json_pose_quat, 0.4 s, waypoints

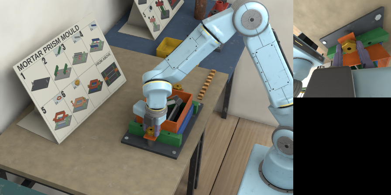R 479 112 879, 0 -1 -100, 97 -25 0, 32. Camera 102 1130 1893, 29 -72 -63, -92 -39 2
{"arm": {"position": [0.479, 0.112, 0.879], "rotation": [0.003, 0.791, 0.612, -0.002], "gripper": 0.032}}

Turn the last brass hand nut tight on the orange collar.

{"arm": {"position": [0.487, 0.123, 0.878], "rotation": [0.002, 0.976, 0.216, -0.003], "gripper": 0.021}}
